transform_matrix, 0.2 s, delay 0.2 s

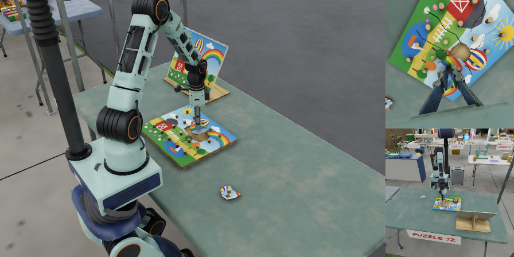R 443 171 81, 0 1 -100, 59 81 1, 12. Base. Camera -312 -888 1019, 46 66 -59, 81 -59 -3
matrix: -0.809 0.587 0.002 0.443 0.587 0.809 0.006 0.171 0.002 0.006 -1.000 0.081; gripper: 0.012
base: 0.000 0.000 0.000

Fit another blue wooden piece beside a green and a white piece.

matrix: -0.757 0.653 0.003 0.447 0.653 0.757 0.003 0.162 0.000 0.004 -1.000 0.056; gripper: 0.000
